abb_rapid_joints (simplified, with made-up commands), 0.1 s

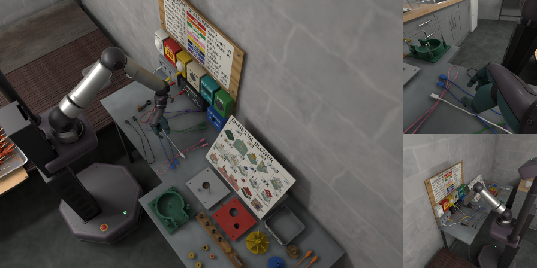R joints 2 57 -6 90 147 -72 24, 438 -198 89, 5 -61 -79, -100 -7 0, 14, tips 15 27 124, 15 67 126, 6 44 74, -10 40 66, -21 39 60. Torso joints 753. Base. Camera 27 -1000 1634, 32 39 -87, 79 -61 1
MoveAbsJ [1.8,57.2,-6.2,90.4,147.1,-72.5,24.1], v10, fine, tool0;
g_MoveTo 13.6;
Set_thumb [14.8,26.9,124.1];
Set_index [15.0,67.2,125.7];
Set_middle [5.8,43.6,74.4];
Set_ring [-9.6,40.0,65.6];
Set_little [-21.3,38.7,59.6];
Set_torso [753.3];
Set_base [0.0,0.0,0.0];

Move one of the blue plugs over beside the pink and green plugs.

MoveAbsJ [13.4,62.6,-3.8,80.6,148.5,-78.1,24.5], v500, fine, tool0;
g_MoveTo 13.5;
Set_thumb [14.3,27.1,124.3];
Set_index [14.7,67.2,125.6];
Set_middle [5.7,43.8,74.7];
Set_ring [-9.6,39.9,65.6];
Set_little [-20.7,38.8,59.1];
